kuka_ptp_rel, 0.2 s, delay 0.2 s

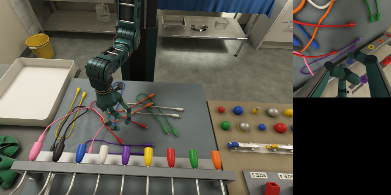R joints 14 7 101 -4 -111 -57, 464 -29 945, 43 38 -82, 61 55 58, 35, tips 0 30 106, 20 12 152, -21 12 152. Torso joints 824. Base. Camera 780 68 1526, -61 0 -79, -3 100 3

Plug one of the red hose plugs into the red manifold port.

PTP_REL {A1 -2.56, A2 -1.21, A3 -1.05, A4 0.87, A5 2.83, A6 -7.00}
GRIP(34.7)
